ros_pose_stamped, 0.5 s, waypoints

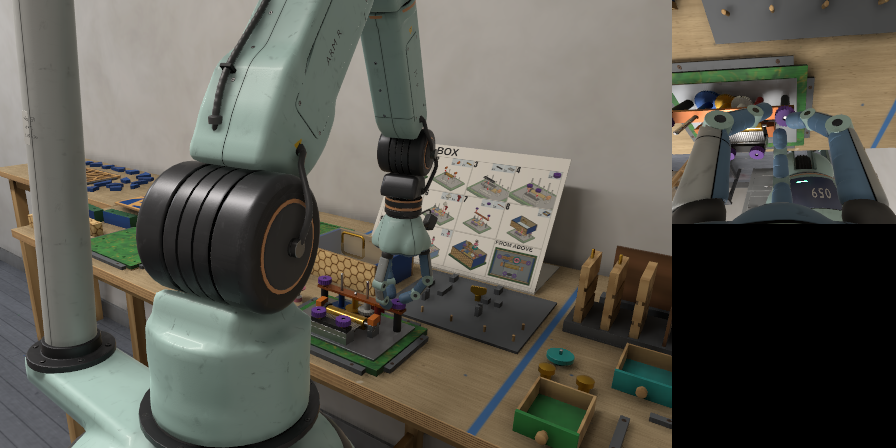R 413 80 80, 0 1 -100, -53 -85 -1, 22, tips 0 -24 146, 7 7 140, -23 7 146. Base. Camera -289 -337 466, 75 59 -30, 62 -78 1
pose: {position: {x: 0.4128, y: 0.0797, z: 0.0798}, orientation: {x: -0.961, y: 0.276, z: 0.002, w: 0.004}}
gripper: {position: 0.0224}
thumb: {thumb_x: 0.0000, thumb_y: -0.0238, thumb_z: 0.1464}
index: {index_x: 0.0069, index_y: 0.0074, index_z: 0.1397}
middle: {middle_x: -0.0226, middle_y: 0.0069, middle_z: 0.1460}
base: {forward: 0.0000, left: 0.0000, turn_left: 0.000}

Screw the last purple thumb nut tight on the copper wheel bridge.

pose: {position: {x: 0.4136, y: 0.0787, z: 0.0777}, orientation: {x: -0.999, y: 0.037, z: 0.000, w: 0.004}}
gripper: {position: 0.0458}
thumb: {thumb_x: 0.0000, thumb_y: -0.0242, thumb_z: 0.1464}
index: {index_x: 0.0407, index_y: 0.0196, index_z: 0.1499}
middle: {middle_x: -0.0206, middle_y: 0.0119, middle_z: 0.1468}
base: {forward: 0.0001, left: 0.0001, turn_left: 0.000}
